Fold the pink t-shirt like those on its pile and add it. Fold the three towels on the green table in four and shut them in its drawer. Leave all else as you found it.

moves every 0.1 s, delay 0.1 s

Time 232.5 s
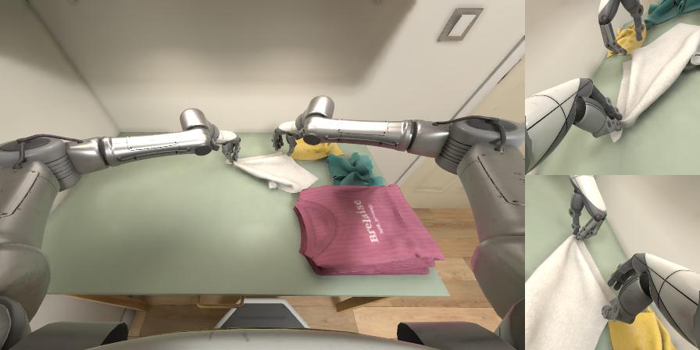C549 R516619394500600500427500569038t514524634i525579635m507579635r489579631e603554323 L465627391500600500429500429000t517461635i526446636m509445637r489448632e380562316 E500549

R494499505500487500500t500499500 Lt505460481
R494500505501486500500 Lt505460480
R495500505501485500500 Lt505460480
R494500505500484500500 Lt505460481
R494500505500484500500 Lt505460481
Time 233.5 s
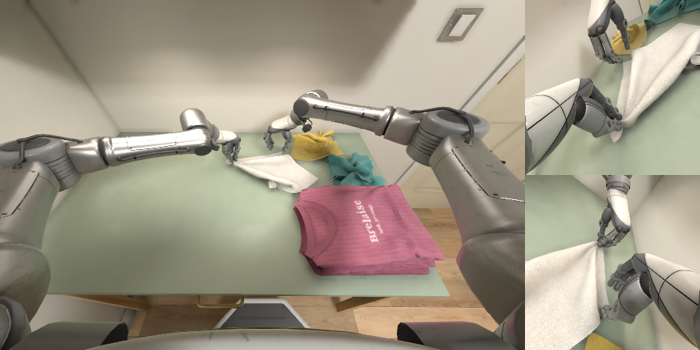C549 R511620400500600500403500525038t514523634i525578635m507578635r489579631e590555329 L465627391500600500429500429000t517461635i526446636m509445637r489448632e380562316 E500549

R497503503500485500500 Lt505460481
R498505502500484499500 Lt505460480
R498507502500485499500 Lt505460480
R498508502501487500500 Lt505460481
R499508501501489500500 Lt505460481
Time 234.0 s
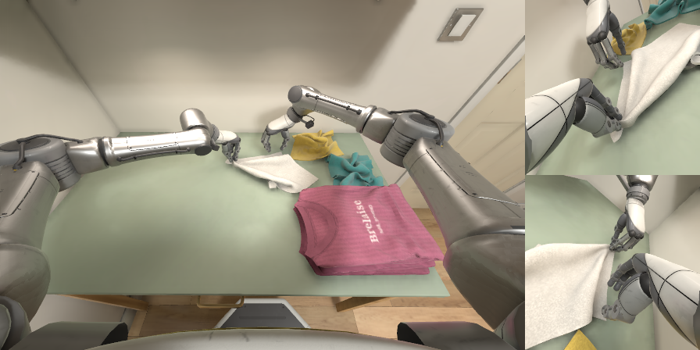C549 R509624402500600500400500494038t514523634i525578635m507578635r489579631e576559333 L465627391500600500429500429000t517461635i526446636m509445637r489448632e380562316 E500549

R499507500500491500500 Lt505460481
R499504500500494500500 Lt505460480
Lt505460480
R501499499 Lt505460481
Lt505460481
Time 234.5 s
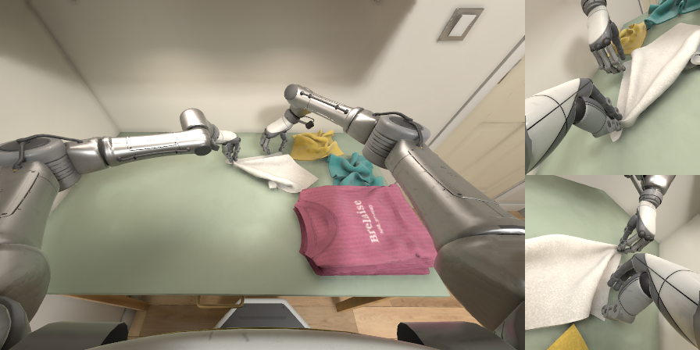C549 R508627403499600500402500483038t514523634i525578635m507578635r489579631e571561334 L465627391500600500429500429000t517461635i526446636m509445637r489448632e380562316 E500549

Lt505460481
Lt505460480
Lt505460480
Lt505460481
Lt505460481
R501499498 Lt505460481
Lt505460480
Lt505460480
Lt505460481
Lt505460481
Lt505460481
Lt505460480
Lt505460480
Lt505460481
Lt505460481
Lt505460481
Lt505460480
Lt505460480
Lt505460481
Lt505460481
Lt505460481
Lt505460480
Lt505460480
Lt505460481
Lt505460481
Lt505460481
Lt505460480
Lt505460480
Lt505460481
Lt505460481
Lt505460481
Lt505460480
Lt505460480
Lt505460481
Lt505460481
Lt505460481
Lt505460480
R501500498 Lt505460480
R501501498 Lt505460481
R501503498500500499500 Lt505460481
R501504497e492498503 Lt505460481
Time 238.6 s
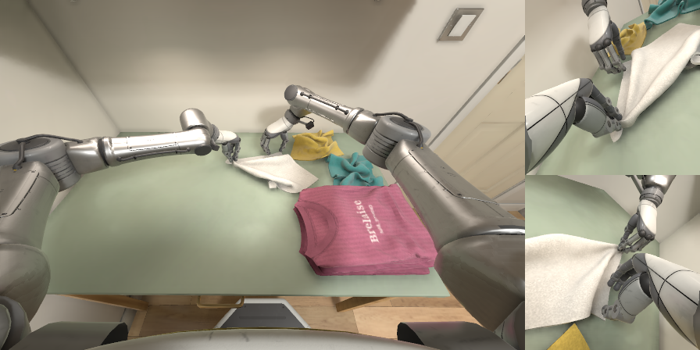C549 R509627403500600500401500483038t514523634i525578635m507578635r489579631e571561334 L465627391500600500429500429000t517461635i526446636m509445637r489448632e380562316 E500549

R501504496e494500502 Lt505460480
R501504496 Lt505460480
R501504496500500500500 Lt505460481
R500504496 Lt505460481
R500502496 Lt505460481
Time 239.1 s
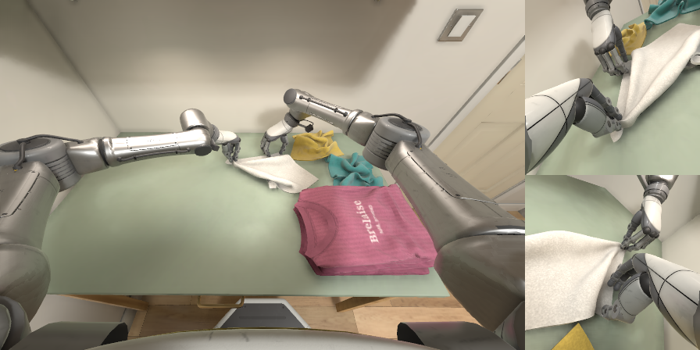C549 R509631402501600500401501483038t514523634i525578635m507578635r489579631e571562333 L465627391500600500429500429000t517461635i526446636m509445637r489448632e380562316 E500549

R500501497 Lt505460480
R501500498 Lt505460480
Lt505460480
Rm500501500 Lt505460481
Lt505460481
Ri501501501 Lt505460481
Lt505460480
Lt505460480
Rt500501500i500498500m500499500r500498500 Lt505460480
R500500498t501504500i500494499m500496500r500495500 Lt505460481
R499500497r500495500 Lt505460481
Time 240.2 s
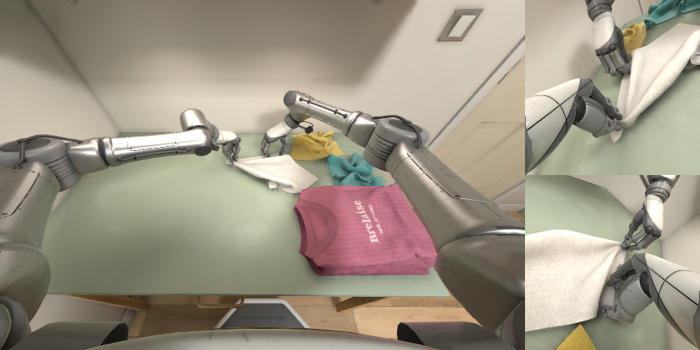C549 R509631402501600500401501483038t514523634i525578636m507578635r489579631e571562333 L465627391500600500429500429000t517461635i526446636m509445637r489448632e380562316 E500549

Ri500494499m500496500r500495500 Lt505460480
R500499498t501503500i500496500m500496500r500495500 Lt505460480
R499499498t501503500i500496500m500496500r500495500 Lt505460480
Rt501504500i500496500m500496500r500495500 Lt505460481
R499500499t501504500i500496500m500495500r500495500 Lt505460481
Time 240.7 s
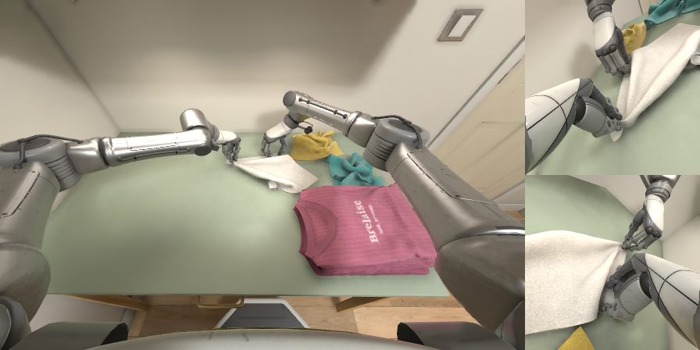C549 R508631401501600500401501483027t515528634i525570635m506572635r489570631e571562333 L465627391500600500429500429000t517461635i526446636m509445637r489448632e380562316 E500549

R499500499t501504500i500496500r500495500 Lt505460480
R499499498t501504500i500495500m500495500r500494500 Lt505460480
Rt501504500i500495500m500495500r500494500 Lt505460480
R500500498t501504500i500494500m500495500r500494500 Lt505460480
R499500498t501504500i500494500m500495500r500494500 Lt505460480
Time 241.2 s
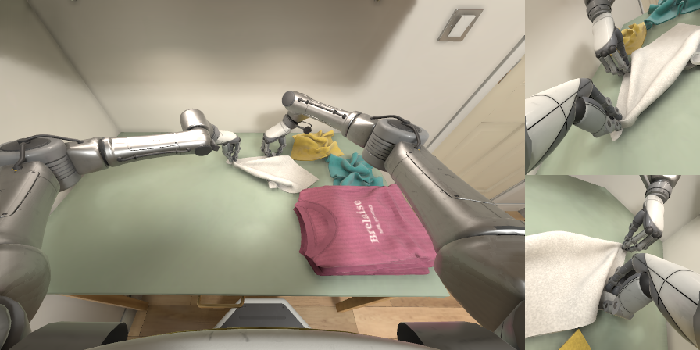C549 R507631401501600500401501483016t516533634i525566636m506565635r489561632e571562333 L465627391500600500429500429000t517460635i526446636m509445637r489448632e381562316 E500549

R499500498t501504500i499493499m500495500r500494500 Lt505460480
R499500498t501505500i499493499m500495500r500494500 Lt505460480
Rt501505500i499493499m500494500r500495500 Lt505460480
R500500498t501505500i500493500m500494500 Lt505460480
Rt501506500i500493499m500494499 Lt505460480
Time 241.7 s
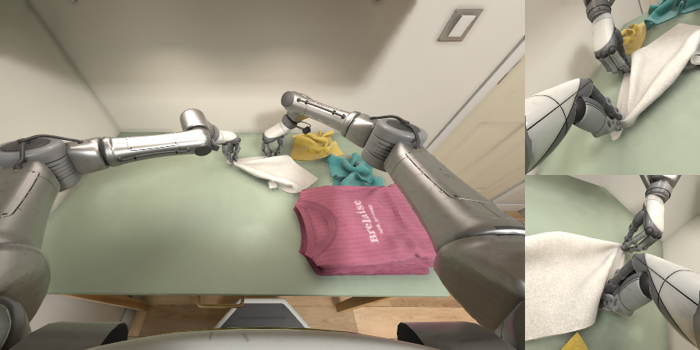C549 R506631401501600500401501483006t516537635i525559636m507559636r489552632e571562334 L465627391500600500429500429000t517460635i526446636m509445637r489448632e381562316 E500549

Rt501507500i500492498m500493499 Lt505460480
Rt501505499i499495499m500496499 Lt505460480
Rt502518494i497489496m499493497 Lt505460480
Rt504532487i495482492m499489494 Lt505460480
Rt505540480i494478489m499486492 Lt505460480
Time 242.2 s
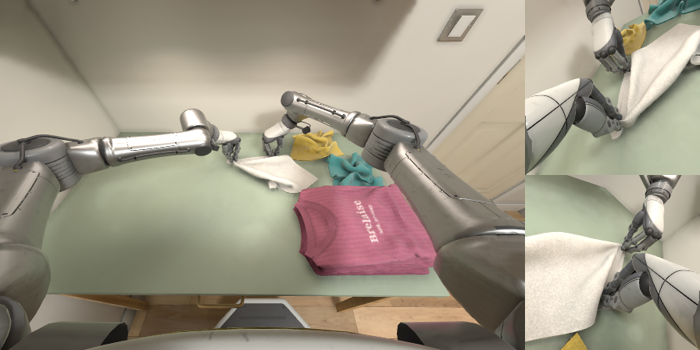C549 R506631401501600500401501483001t516538636i525555636m507556637r489552632e571562334 L465627391500600500429500429000t517460635i526446636m509445637r489448632e381562316 E500549

R501500499t505540481 Lt505460480
Rt505540481 Lt505460480
Rt505539482 Lt505460480
Rt505538482 Lt505460480
Rt505538482 Lt505460480
Rt505538481 Lt505460480
Rt505538481 Lt505460480
Rt505538482 Lt505460480
Rt505538482 Lt505460480
Rt505538482 Lt505460480
Rt505538482 Lt505460480
R500497498500501500500t505538482 L500497499t505460480
R501493497500502500500t505538482 L500495499t505460480
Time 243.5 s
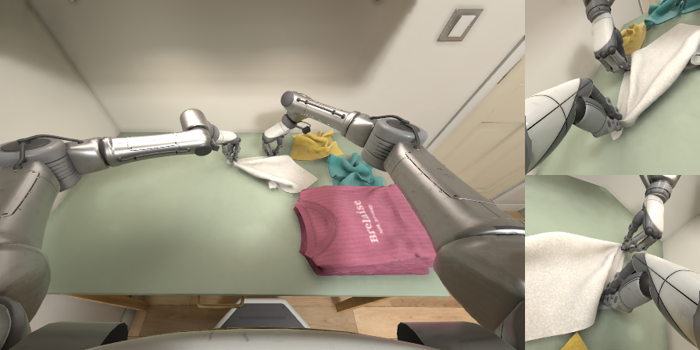C549 R506631401501600500401501483000t517540635i525553635m509555636r489552632e570562334 L465627391500600500429500429000t517460635i526446636m509445637r489448632e380562316 E500549

R501487496500504500500t505538482 L500491499t505460480
R501481494500506500500t505538481 L501488498t505460480
R501477493500508500500t505538481 L501485498t505460480
R502475492500509500500t505538482e519485498 L500483498t505460480
R501475492500509501500t505538482e519483497 L499481498t505460480
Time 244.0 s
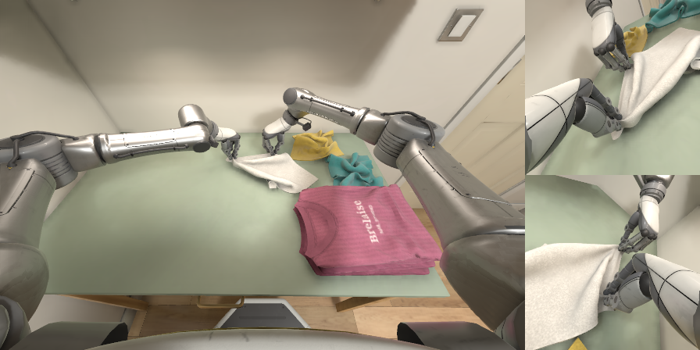C549 R506623399501600500400501493000t517540635i525553635m509555636r489552632e580557332 L465622391500600500429500429000t517460635i526446636m509445637r489448632e379558316 E500549

R500475491501510502500t505538482e520485496 L499480498501500499500t505460480
R500476490501511503500t505538481 L498479497t505460480
R500476488500511503500t505538481m496487493 L497479496502500498500t505460480
R499477488500511503500t505538481 L496478495502500498500t505460480
R497477487500511503500t505538482 L495478494502500498500t505460481
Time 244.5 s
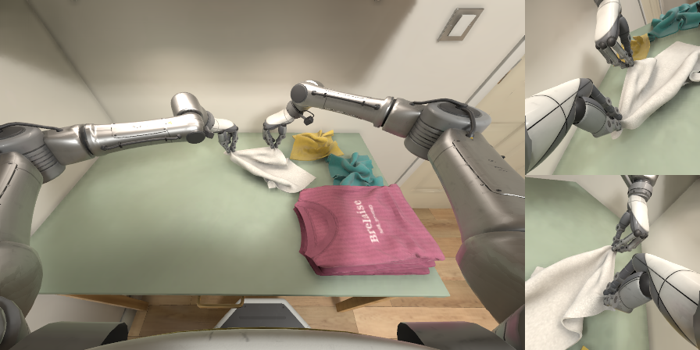C549 R506610394498600501401498513000t517540635i525553635m505554636r489552632e592548329 L463611390502600503430504429000t517460635i526446636m509445637r489448632e376553314 E500549

R497479487501510504500t505538482 L494478495502500498500t505460481
R497481487501509504500t505538482 L494480494502500498500t505461481
R498485489500508503500t505537482 L495483495t505461481
R498489492500506502500t505537482 L497487496501501499500t505461481
R499494495500503501500t505537482 L498492498t505461481
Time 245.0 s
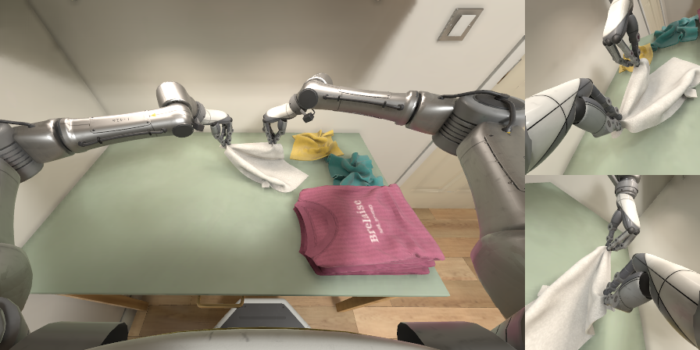C549 R504601389493600503405492529000t517541635i525554636m503553635r489551631e600543326 L461601388505600506430508429000t517460635i526446636m509445637r489448632e371549311 E500549

R499497497t505537482 Lt505461481
Rt505537482 Lt505461481
Rt505537482 Lt505461481
Rt505537482 Lt505461481
Rt505537482 Lt505461481
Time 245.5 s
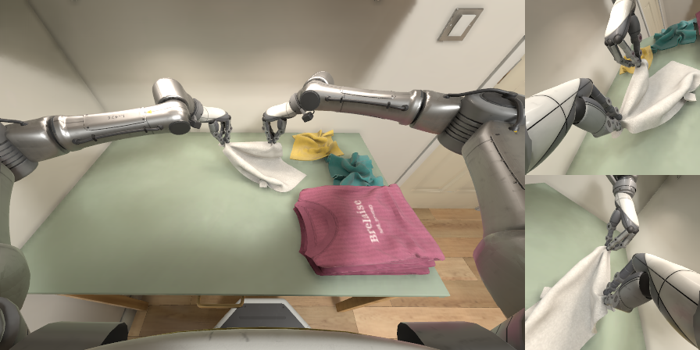C549 R504600388492600503405492531000t517541635i525554636m503553635r489551631e600543326 L460600388506600506429509430000t517460635i526446636m509445637r489448632e371549310 E500549

Rt505537482 Lt505461481
Rt505537482 Lt505461481
Rt505537482 Lt505461481
Rt505537482 Lt505461481
Rt505537482 Lt505461481
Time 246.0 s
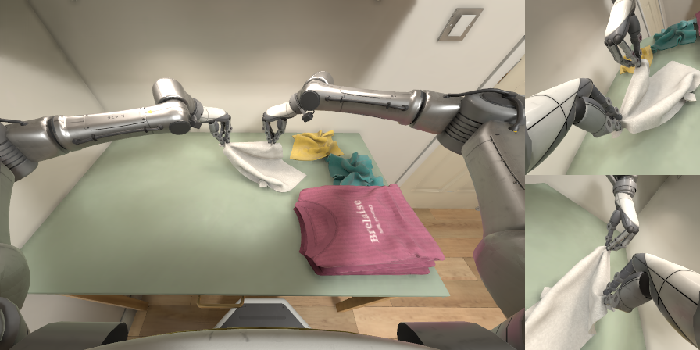C549 R504600388492600503405492531000t517541635i525554636m503553635r489551631e600543326 L460600388506600506429509430000t517460635i526446636m509445637r489448632e371549310 E500549

Rt505537482 Lt505461481
Rt505537482 Lt505461481
Rt505537482 Lt505461481
Rt505537482 Lt505461481
Rt505537482 Lt505461481
Rt505537482 Lt505461481
Rt505537482 Lt505461481
Rt505537482 Lt505461481
Rt505537482 Lt505461481
Rt505537482 Lt505461481
Rt505537482 Lt505461481
Rt505537482 Lt505461481
Rt505537482 Lt505461481
Rt505537482 Lt505461481
Rt505537482 Lt505461481
Rt505537482 Lt505461481
Rt505537482 Lt505461481
Rt505537482 Lt505461481
Rt505537482 Lt505461481
Rt505537482 Lt505461481
Rt505537482 Lt505461481
Rt505537482 Lt505461481
Rt505537482 Lt505461481
Rt505537482 Lt505461481
Rt505537482 Lt505461481
Rt505537482 Lt505461481
Rt505537482 Lt505461481
Rt505537482 Lt505461481
Rt505537482 Lt505461481
Rt505537482 Lt505461481
Rt505537482 Lt505461481
Rt505537482 Lt505461481
Rt505537482 Lt505461481
Rt505537482 Lt505461481
Rt505537482 Lt505461481
Rt505537482 Lt505461481
Rt505537482 Lt505461481
R500497498t505537482 L500496498t505461481
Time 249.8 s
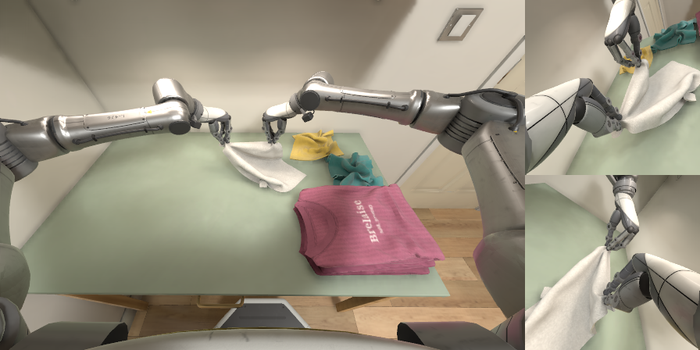C549 R504600388492600503405492531000t517541635i525554636m503553635r489551631e600543326 L460600388506600506429509430000t517460635i526446636m509445637r489448632e371549310 E500549

R500493497502501499500t505537482 L500492497501499500500t505461481
R499487496503501498500t505537482e499488500 L499487497503499501500t505461481
R497481495504501498500t505537482 L497482496504500501500t505461481
R495478494505501498500t505537482 L495478495504500502500t505461481
R493476494506502498500t505537482 L494476495504500502500t505461481
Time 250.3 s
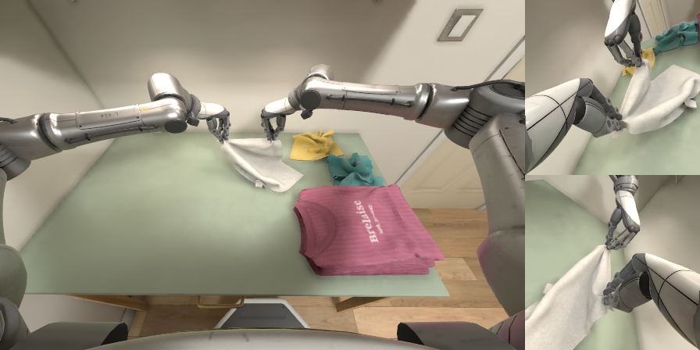C549 R502593387495600508405493531000t517541635i525554636m503553635r489551631e601537325 L459593387504599511430511430000t517460635i526446636m509445637r489448632e369546308 E500549

R492476494506502498500t505537482 L494476495505500502500t505461481
R492477494506501497500t505537481 L493476495505500502500t505461481
R491478494506501497500t505537482 L491477496505500502500t505461481e493486493
R490477495507501498500t505537482 L491477496505500502500t505461481
R489478495507502499500t505537481 L490478496506500502500t505461481
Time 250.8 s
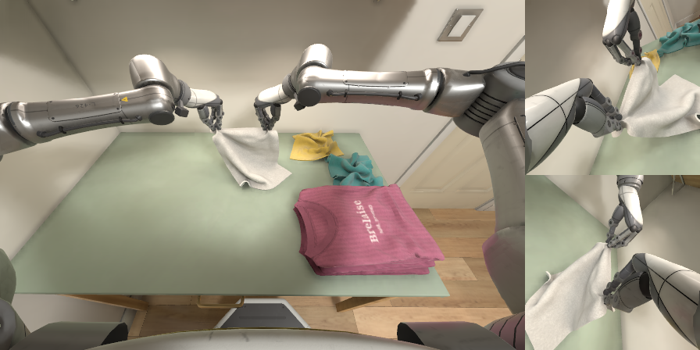C549 R498581385500598520406493533000t517541635i525554636m503553635r489551631e599531325 L455581385501598520429515431000t517460635i526446636m509445637r489448632e365539304 E500549

R489479496507502500500t505537481 L489478496506500501500t505461481
R487480495507501500500t505537481 L487479496507500500500t505461481
R485480496507501500500t505537482 L485480496507500500500t505461481
R484481496507501500500t505537482 L484482496507500500500t505461481
R486483496506501501500t505537482 L486484496506500500500t505461481
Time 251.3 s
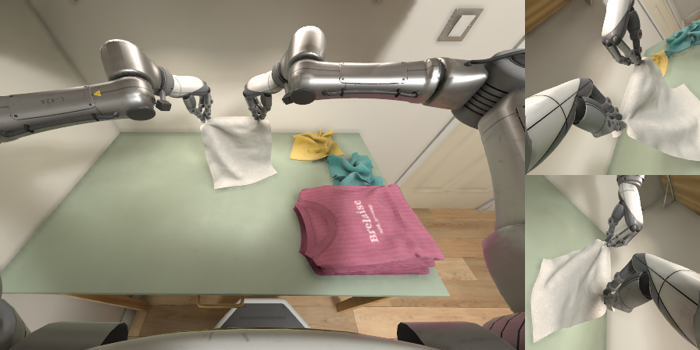C549 R491571384501595532407489535000t517541635i525554636m503553635r489551631e596528327 L447571384500595532429523433000t517460635i527445636m509445637r489448632e359535297 E500549

R488487497505501501500t505537481e492495503 L488487497505500500500t505461481
R491491498504501500500t505537481e492496503 L491490498t505461481
R495493498t505537481 L495493498502500500500t505461481
R499497499501500500500t505537482 Lt505461481
Rt505537482 L501498499t505461481
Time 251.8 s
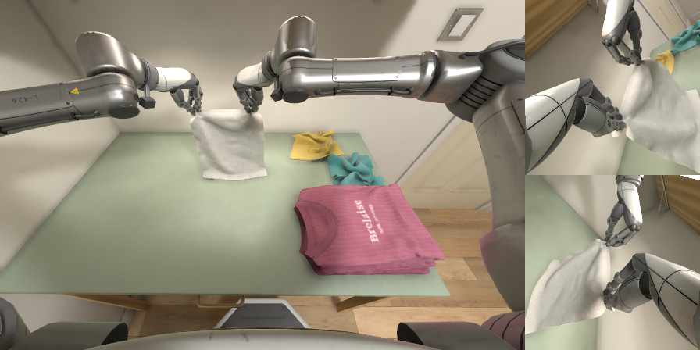C549 R486566384501593537407487535000t517541635i525554636m503553635r489551631e593526328 L443566384500593537429527434000t517460635i527445636m509445637r489448632e357533292 E500549

Rt505537482 Lt505461481
Rt505537481 Lt505461481
R501499498t505537481 Lt505461481
Rt505537482 Lt505461481
Rt505537482 Lt505461481
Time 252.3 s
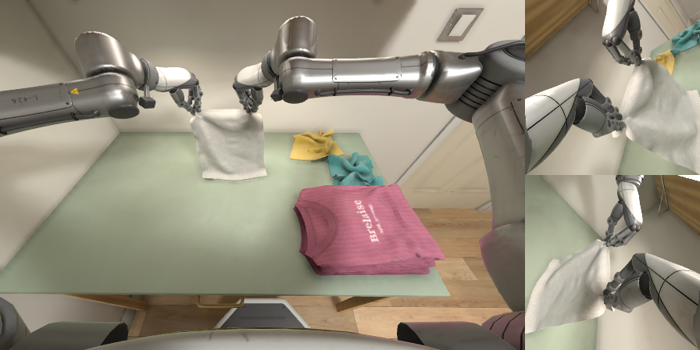C549 R486566384501593537407487535000t517541635i525554636m503553635r489551631e593526328 L443566384500593537429527434000t517460635i527445636m509445637r489448632e357533292 E500549

Rt505537482 Lt505461481
Rt505537481 Lt505461481
Rt505537481 Lt505461481
Rt505537482 Lt505461481
Rt505537482 Lt505461481
Rt505537482 Lt505461481
Rt505537481 Lt505461481
Rt505537481 Lt505461481
Rt505537482 Lt505461481
Rt505537482 Lt505461481
Rt505537482 Lt505461481
Rt505537481 Lt505461481
Rt505537481 Lt505461481
Rt505537482 Lt505461481
Rt505537482 Lt505461481
Rt505537482 Lt505461481
Rt505537481 Lt505461481
Rt505537481 Lt505461481
Rt505537482 Lt505461481
Rt505537482 Lt505461481
Rt505537482 Lt505461481
Rt505537481 Lt505461481
Rt505537481 Lt505461481
Rt505537482 Lt505461481
Rt505537482 Lt505461481
Rt505537482 Lt505461481
Rt505537481 Lt505461481
Rt505537481 Lt505461481
Rt505537482 Lt505461481
Rt505537482 Lt505461481
Rt505537482 Lt505461481
R502496500501500500500t505537481 L501496500502500500500t505461481
R503491503503500500500t505537481 L503491503503500500500t505461481
R505486507506500500500t505537482 L505486506505500501500t505461481
R506483511508500500500t505537482 L506483510508500501500t505461481
R506483515510500500500t505537482 L506483515510500500500t505461481
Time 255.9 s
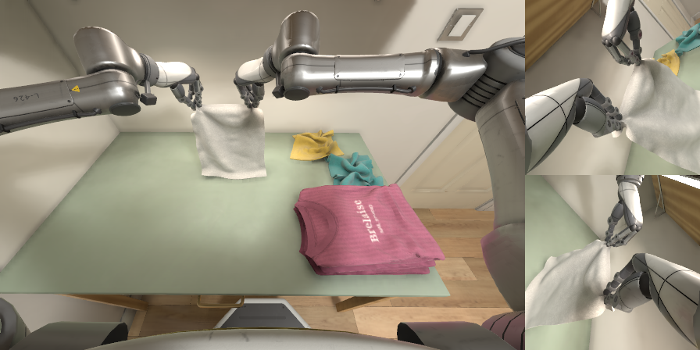C549 R487561387501590544407485534000t517541635i525554636m503553635r489551631e594525327 L444561387500590544429531437000t517460635i527445636m509445637r489448632e358533294 E500549

R505485518511500500500t505537482 L505486518511500500500t505461481
R503490518509500500500t505537482 L503490518509500500500t505461481
R502495515t505537482 L501494516t505461481
R501500504500500501500t505536482 L501500504501500500500t505461481
R501506485498500501500t505536482 L501506485499500500500t505461481
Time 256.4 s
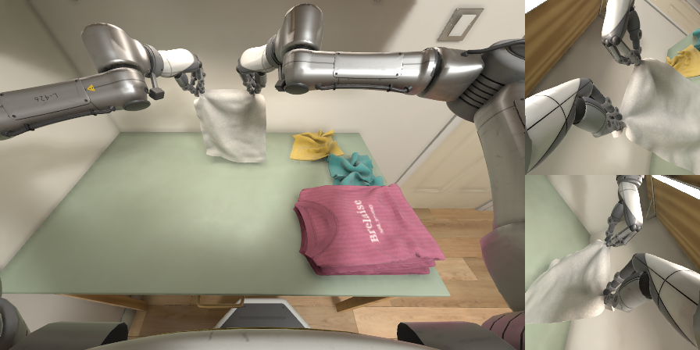C549 R488557395501585553407481532000t517541635i525555636m503553635r489551631e593526327 L445557395500585553429538440000t517460635i527445636m509445637r489448632e360537297 E500549

R501509472497500500500t505536482 L501509472498500500500t505461481e493499489
R501509469497500500500t505536482 L501509469496500500500t505461481
R501509471496500500500t505536482 L500509472496500500500t505461481
R501510473496500500500t505536482e504500498 L501510474495500500500t505461481
R501511475495500500500t505536482 L500511474495500500500t505461481
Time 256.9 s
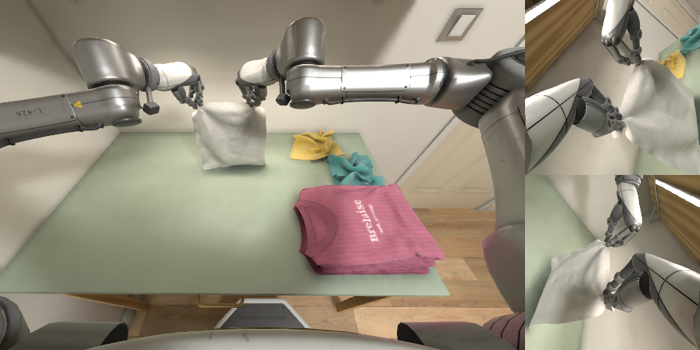C548 R489562383500587549407482533000t517541635i525554636m503553635r489551631e597528327 L445562383500587549429535439000t517460635i527445636m509445637r489448632e356536292 E500549

R501511475495500500500t505536482 L501511475495500500500t505461481
R501513476495500500500t505536482 L501512476495500500500t505461481
R501514477495500500500t505537482 L501515477494500500500t505461481
R501517479494500500500t505537482 L501517478494500501500t505461481
R501519479494500500500t505537482 L500518479494500501500t505461481
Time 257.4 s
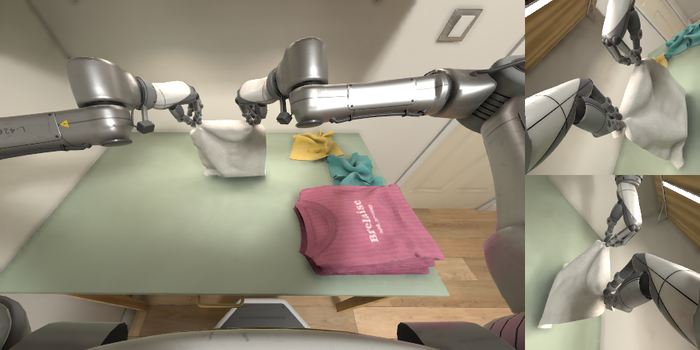C548 R489571369500592540407485534000t517541635i525554636m503553635r489551631e599531326 L445571369500592540429528435000t517460635i527445636m509445637r489448632e352536286 E500549

R501519479494500500500t505536482 L501519480494500500500t505461481
R501520479494500500500t505537481 L501520480495500500500t505461481
R501520480494500499500t505537481 L501520481495500500500t505461481
R501520481494500499500t505537481 L501519481494500500500t505461481
R501520481494500500500t505537482 L500519481494500500500t505461481
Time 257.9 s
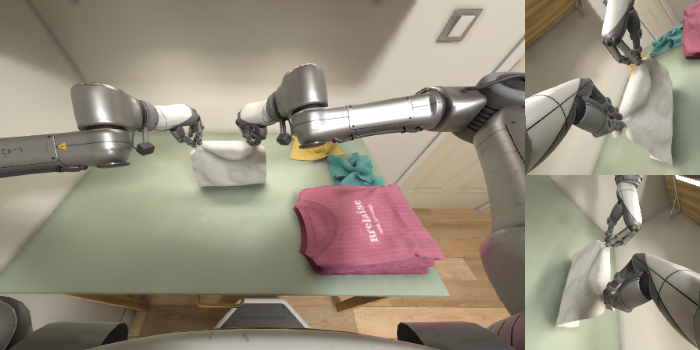C548 R489581360501595532407489536000t517541635i525554636m503553635r489551631e600536326 L445581360500595532430523433000t517460635i527445636m509445637r489448632e351538283 E500549

R501520481494500500500t505537482 L500520480494500500500t505461481
R501518482495500500500t505537482r500501500 L501519482494500500500t505461481
R501515485496500500500t505537482 L502515485495500501500t505461481e501499501
R501513488496500500500t505537482 L503513489496501501500t505461481e502477503
R501514488496500500500t505537482 L502513488496501500500t505461481e505456503
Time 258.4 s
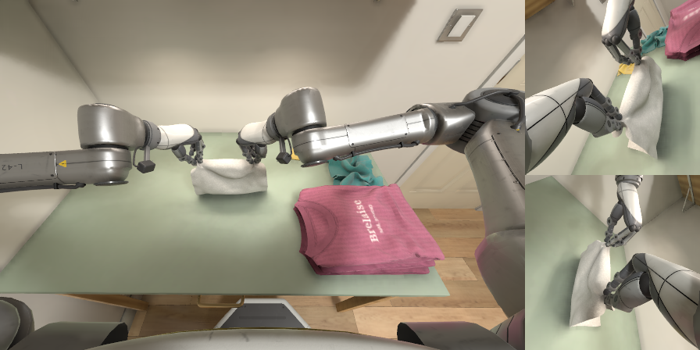C548 R489591350501598522407493537000t517541635i525554636m503553635r489550631e601543326 L446591350500597522429516431000t517460635i527445636m509445637r489448632e350536281 E500549

R501515486495500500500t505537482 L500514486496500500500t505461481e507451503
R501518483495500500500t505537482 L499517483495500500500t505461481e508462504
R501520482494500500500t505537482 L499520482494500500500t505461481e508475506
R501520483494500500500t505537482 L500520482493500500500t505461481e506484507
R501519484495500500500t505537482 L500518484494500500500t505461481e507491508
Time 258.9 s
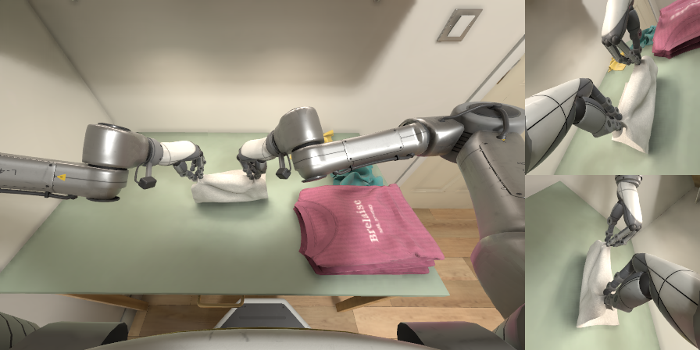C548 R489601342501599512407496537000t517541635i525554636m503553635r489550631e601550325 L445601342500599514429509430000t517460635i527445636m509445637r489448632e353520282 E500549

R501516486496500500500t505537482 L501515486495500500500t505461481e505496507
R501512489496500500500t505537482 L501512489496500500500t505461481e503499506
R501507492t505537482 L501508492497500500500t505461481
R501503496t505537482 Lt505461481
R501501498499500500500t505537482 Lt505461481
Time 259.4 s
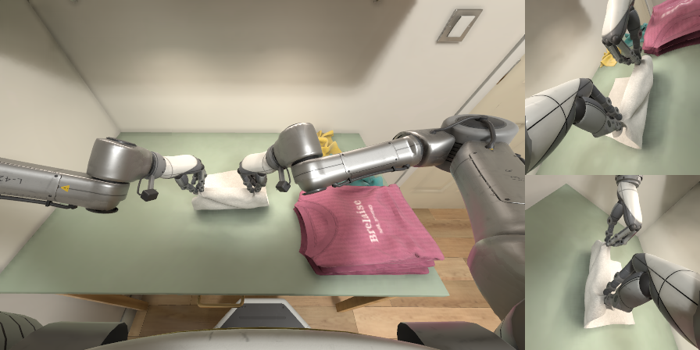C548 R489607337501600507407498537000t517541635i525554636m503553635r489550631e601554325 L445607337500600508429505429000t517460635i527445636m509445637r489448632e354520284 E500549

Rt505537482 Lt505461481
Rt505537482 Lt505461481
Rt505537482 Lt505461481
Rt505537482 Lt505461481
Rt505537482 Lt505461481
Rt505537482 Lt505461481
Rt505537482 Lt505461481
Rt505537482 Lt505461481
Rt505537482 Lt505461481
Rt505537482 L500500499t505461481
Rt505537482 Lt505461481
Rt505537482 Lt505461481
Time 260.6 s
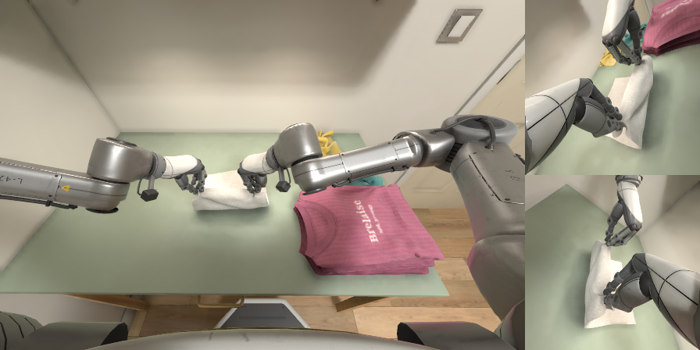C548 R489607337501600506407499537000t517541635i525554636m503553635r489550631e601554325 L445607337500600508429505430000t517460635i527445636m509445637r489448632e354520284 E500549

Rt505537482 L501499499t505461481
Rt505537482 Lt505461481
Rt505537482 Lt505461481
Rt505537482 Lt505461481
R500499500t505537482 Lt505461481
R500497503t505537482 L500497502499500500500t505461481
R500496508t505537482 L500496506499499500500t505461481
R500495513499499500500t505537482 L500495510499499500500t505461481
R499495516498498500500t505537482e498487503 L500495512498498500500t505461481
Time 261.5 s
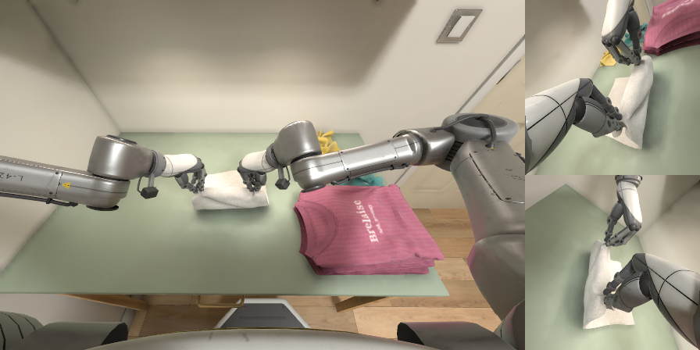C548 R489607340501600506407499537000t517541635i525554636m503553635r489550631e600552325 L445607339500600506430505429000t517460635i527445636m509445637r489448632e355518285 E500549

R499496518498498501500t505537482e497486503 L499496514498498500500t505461481
R499498519499498500500t505537482 L499497515499498501500t505461481
R500499520499498500500t505537482 L499498516499498501500t505461481
R500501520t505537482 L500501516499498500500t505461481
R499503520499499500500t505537482 L499504516499498500500t505461481
